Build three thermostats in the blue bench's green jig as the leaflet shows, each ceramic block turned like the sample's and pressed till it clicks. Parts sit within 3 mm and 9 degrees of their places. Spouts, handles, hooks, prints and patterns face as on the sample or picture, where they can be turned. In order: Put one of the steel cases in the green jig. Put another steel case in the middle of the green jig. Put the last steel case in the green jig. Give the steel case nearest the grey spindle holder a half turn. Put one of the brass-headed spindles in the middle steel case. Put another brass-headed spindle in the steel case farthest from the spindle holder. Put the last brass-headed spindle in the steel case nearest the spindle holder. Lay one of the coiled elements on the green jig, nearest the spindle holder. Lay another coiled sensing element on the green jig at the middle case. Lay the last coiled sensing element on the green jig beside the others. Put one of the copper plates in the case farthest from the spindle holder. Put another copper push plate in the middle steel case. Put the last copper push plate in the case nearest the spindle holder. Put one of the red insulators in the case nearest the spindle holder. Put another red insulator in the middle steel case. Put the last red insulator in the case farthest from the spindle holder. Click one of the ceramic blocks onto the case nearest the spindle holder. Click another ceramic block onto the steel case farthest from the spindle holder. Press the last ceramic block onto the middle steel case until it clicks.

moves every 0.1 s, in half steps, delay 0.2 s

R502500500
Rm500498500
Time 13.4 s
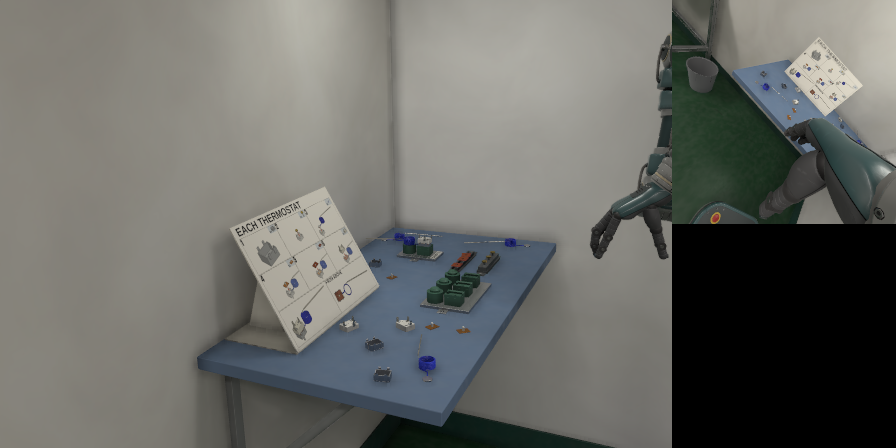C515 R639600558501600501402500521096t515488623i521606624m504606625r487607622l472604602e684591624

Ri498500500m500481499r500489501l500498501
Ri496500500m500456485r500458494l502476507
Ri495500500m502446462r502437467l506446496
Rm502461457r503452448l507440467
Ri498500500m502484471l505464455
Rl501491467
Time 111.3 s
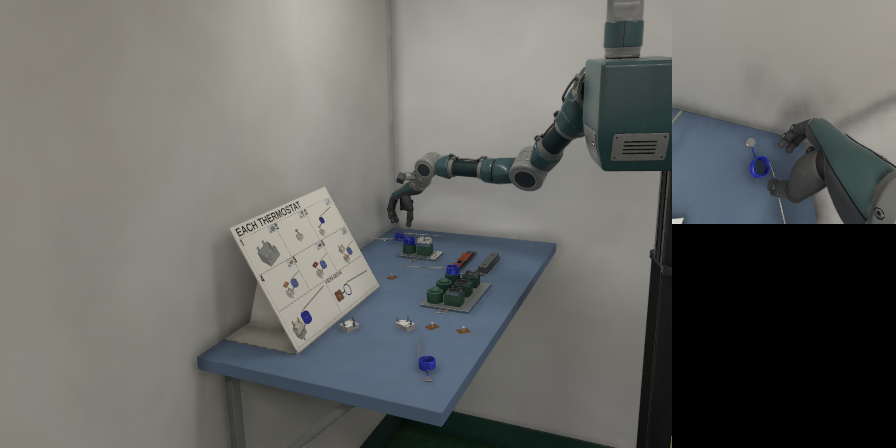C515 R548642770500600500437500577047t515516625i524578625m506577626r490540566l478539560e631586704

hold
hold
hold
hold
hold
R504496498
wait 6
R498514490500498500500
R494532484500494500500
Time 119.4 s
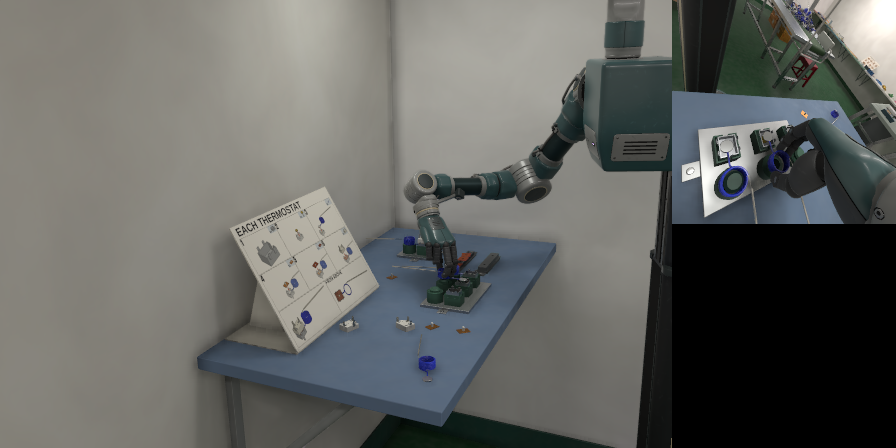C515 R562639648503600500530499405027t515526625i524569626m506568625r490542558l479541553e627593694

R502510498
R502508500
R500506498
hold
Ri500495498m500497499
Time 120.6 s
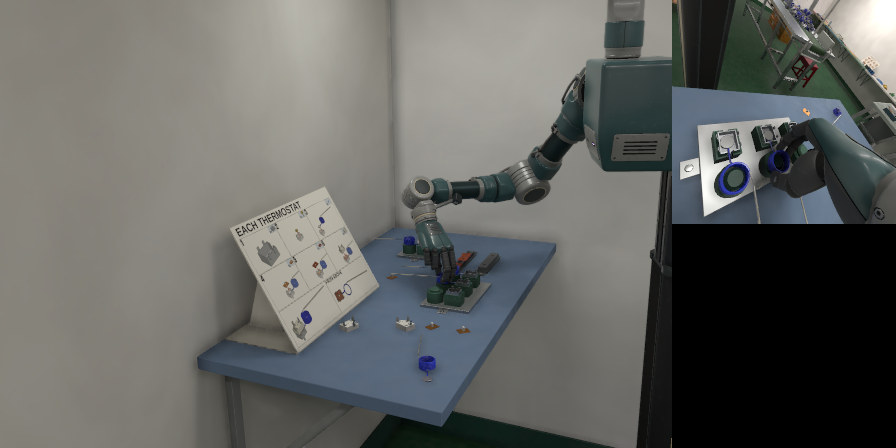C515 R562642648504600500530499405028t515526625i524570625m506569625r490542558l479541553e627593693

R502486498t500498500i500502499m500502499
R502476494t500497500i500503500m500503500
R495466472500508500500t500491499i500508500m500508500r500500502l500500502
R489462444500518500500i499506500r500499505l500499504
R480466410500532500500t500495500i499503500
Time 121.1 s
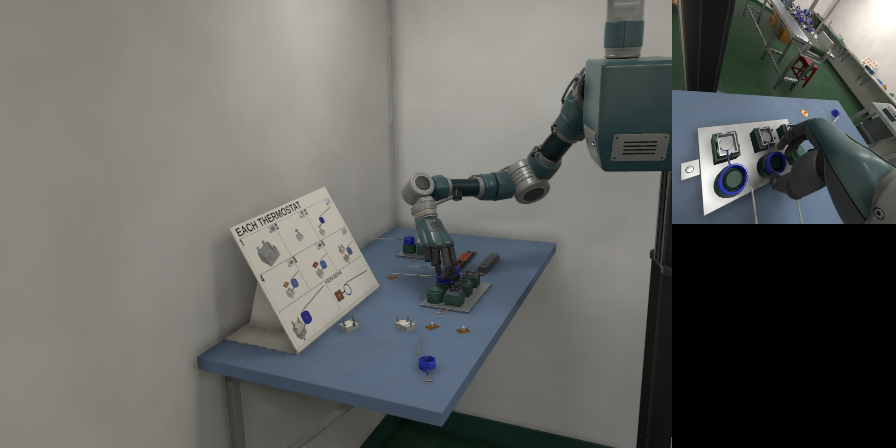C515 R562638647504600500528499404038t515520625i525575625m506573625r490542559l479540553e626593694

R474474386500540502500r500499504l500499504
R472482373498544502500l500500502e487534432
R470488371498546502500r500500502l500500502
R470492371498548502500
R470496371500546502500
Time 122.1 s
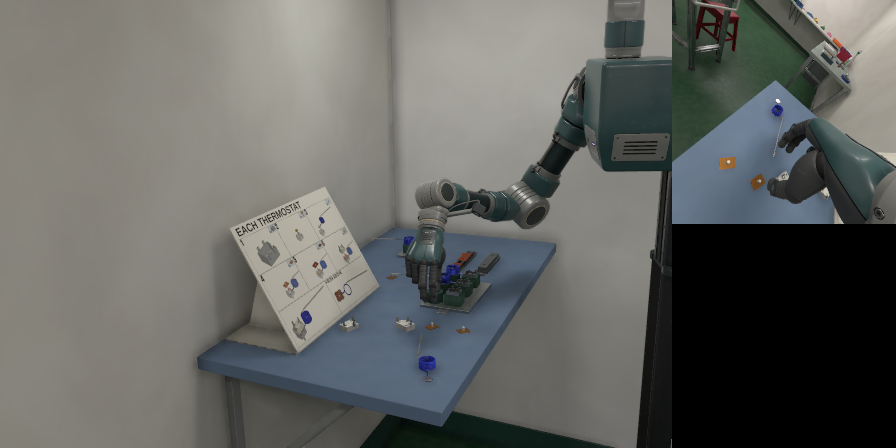C515 R548632591502600499460500408047t515515625i524578625m506578625r490540566l478539559e617602666

R472520373502546502500e474492400
R474526382502542502500e457476425
R476530398500536502500e449466443
R481536426500528500500e459472457
R487534452500518502500e471478469
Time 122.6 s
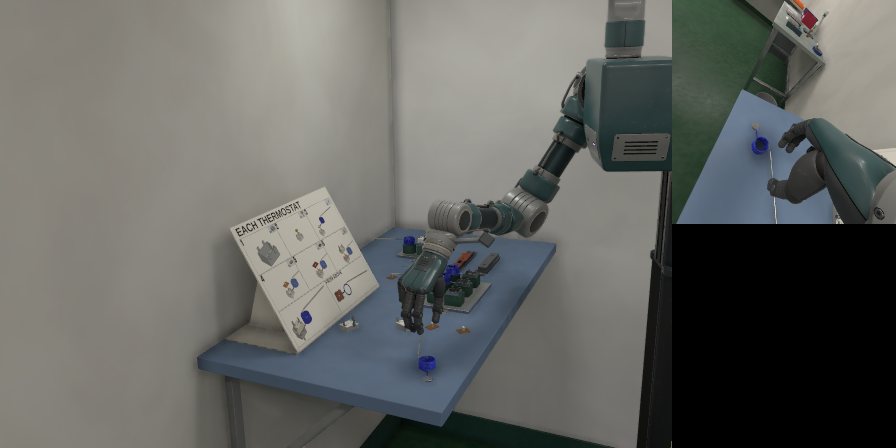C515 R541636560500600500429500429047t515515625i524578625m506578625r490540566l478539559e610601644

R496528476500510502500e482486486
R500518490e486488498
R500510498500502500500e486492504
Re488492506
hold
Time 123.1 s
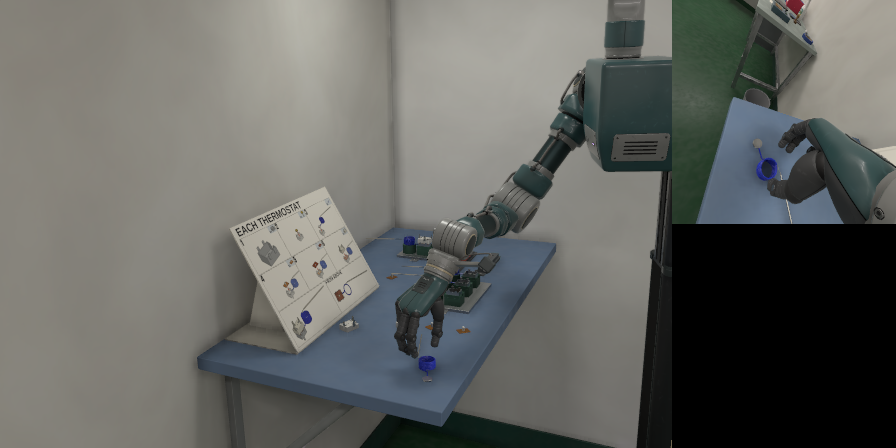C515 R538642551500600500421500438047t515515625i524578625m506578625r490540566l478539559e603596637

hold
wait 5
R502500502
hold
hold
hold
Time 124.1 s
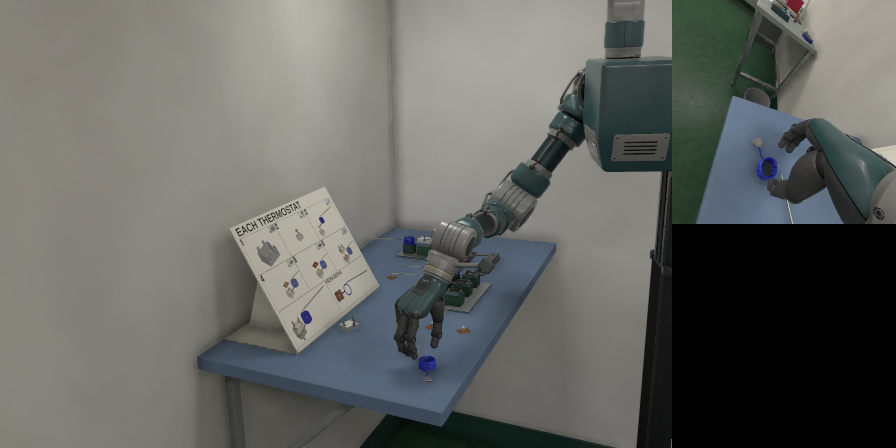C515 R538643551500600500421500439047t515515625i524578625m506578625r490540566l478539559e601595638

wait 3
R506512500e492494506
R510524498500498500500e486490512
R512530500e486490512
R510526500500498500500e490494506
R506520498500498500500e492494504
R504514498e490492502
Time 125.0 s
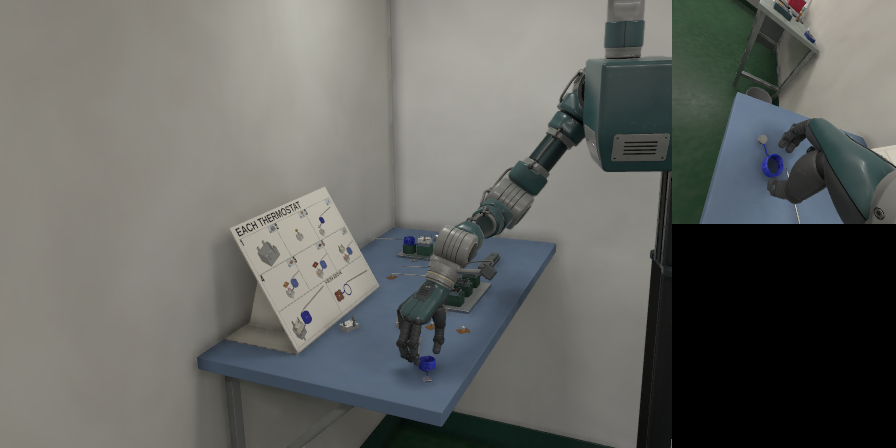C515 R539647551500600500422500438047t515515625i524578625m506578625r490540566l478539559e600594640

R502506498e490490504
R502504500e490490504
R502502500
hold
hold
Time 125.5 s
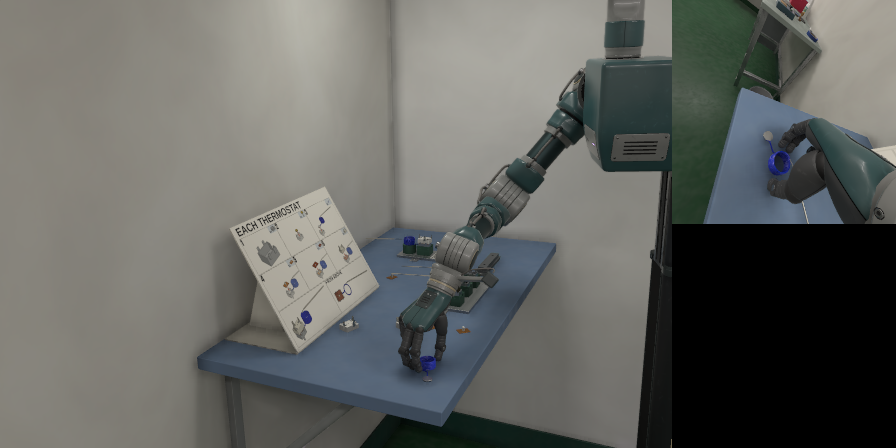C515 R540650551500600500422500437047t515515625i524578625m506578625r490540566l478539559e597592641

R502500500t500506499i500495500m500496500
Re490492502
R502502500t500505500i500496500m500496500
Rt500503500i500496500m500496500
Rt500503500i500496500m500496500
Rt500503500i500496500m500496500
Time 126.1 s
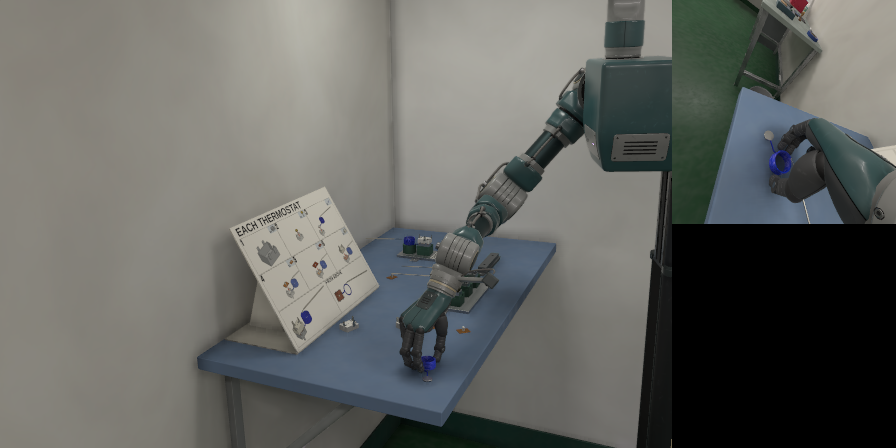C515 R540650551500600500422500437037t515521624i524573625m506574625r490540566l478539559e596591641

Rt500503500i500496500m500496500
Rt500504500i500496500m500496500
Rt500499500i500501500m500496500
R502498500t500501500i499500500m501500500
R502492500t500506499i500498500m500499500r500500499l501500499
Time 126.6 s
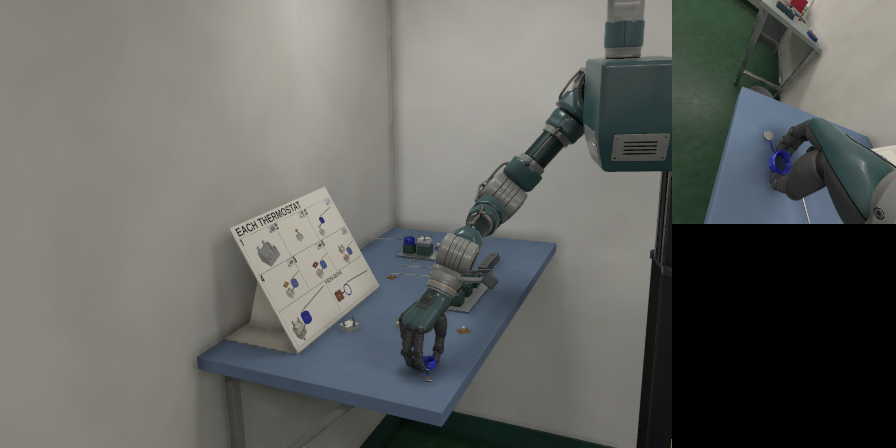C515 R540650551500600500422500437029t515524624i524568625m506568625r490540566l478539559e596591641

R502484502500498500500r500500497l501500497
R504468512500494500500t500505499m500498499
R507456530500486500500i499496499m500497499r500500497l500500498
R513450564500474500500r500500497l500501498
R518454594500462500500t501505499r500501498
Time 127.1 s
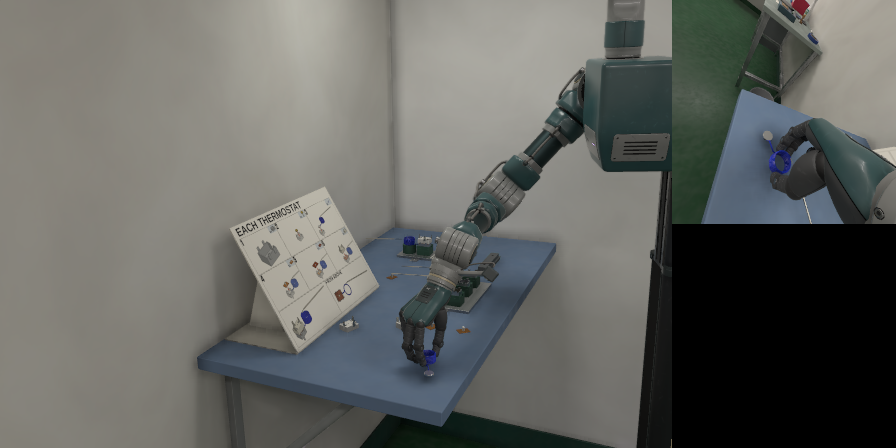C515 R540646553500600500424500435028t515524624i524569626m506568625r490540563l479539557e595590643

R524462616500452500500t501506499r500501498
R526470624500448500500t501507499l500500499e495446634
R526476628500446498500m500497499r499501498l500500498e502440628
R524482628500446498500
R524488628500446498500r500501498
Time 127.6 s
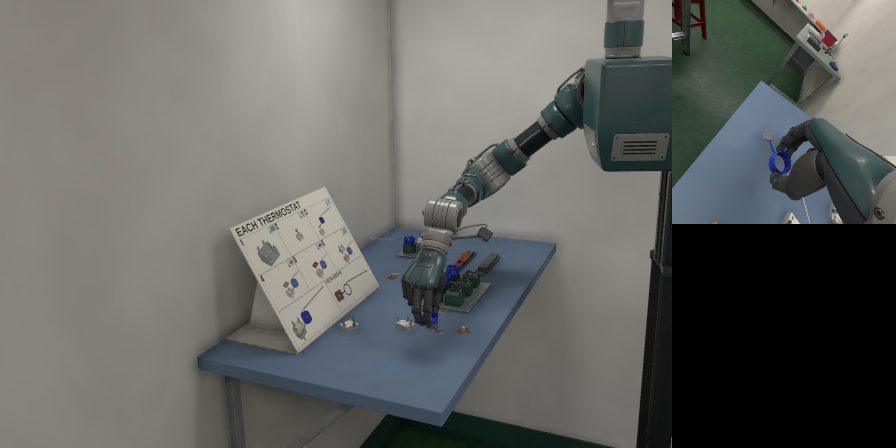C515 R545636581499600500456500410028t515524624i523568625m506567625r490541560l479540554e593579677

R526492628502446500500
R526494628502444500500
R524496628500444500500
R522500618500450498500
R520502604500456498500
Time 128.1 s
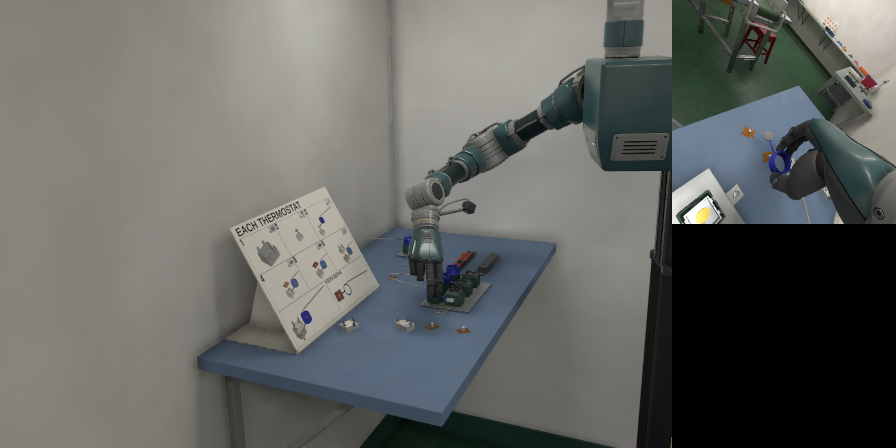C515 R551634610499600500497500400028t515524624i523568625m506567625r490542558l479540553e599571695

R518506582502464498500
R511508560502472500500
R507510532502484500500
R504510514
R502508502
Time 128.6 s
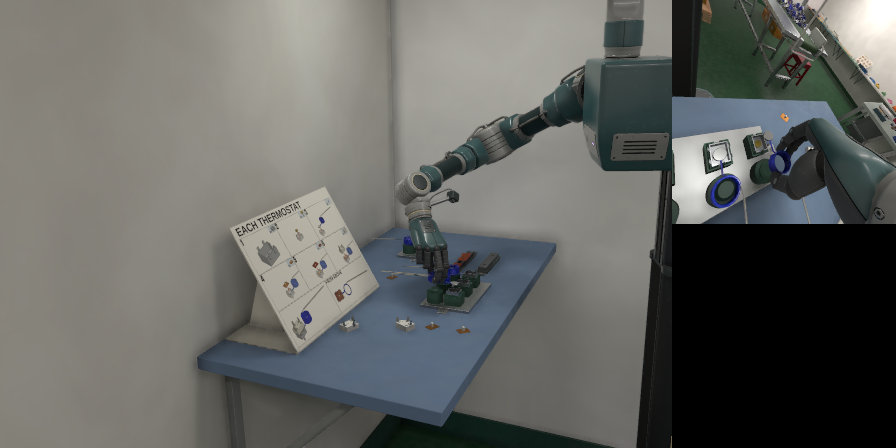C515 R555635632500600500529500404028t515524624i523568625m506567625r490542558l479540553e606567704

R502504500
hold
R502500498
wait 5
R502498496
hold
hold
hold
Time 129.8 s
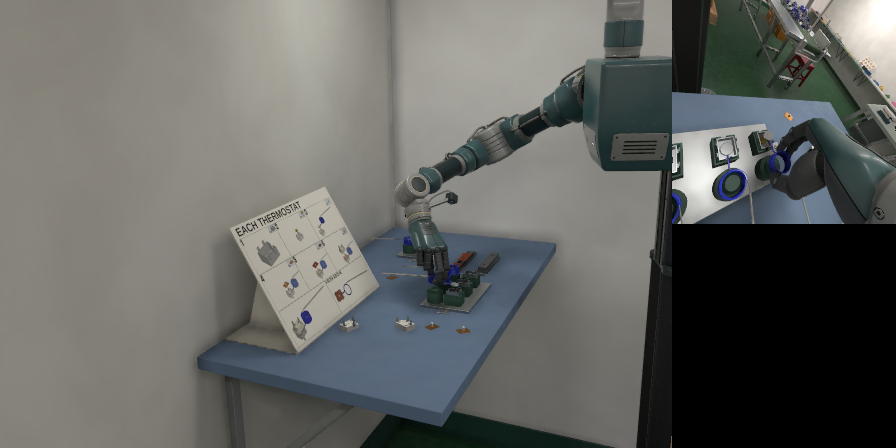C515 R555637633500600500530500405028t515524624i523568625m506567625r490542558l479540553e606568704

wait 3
R500506498500500498500
R498514500
R498518500498498498500
R498516500
R500514498500500498500
R502512498
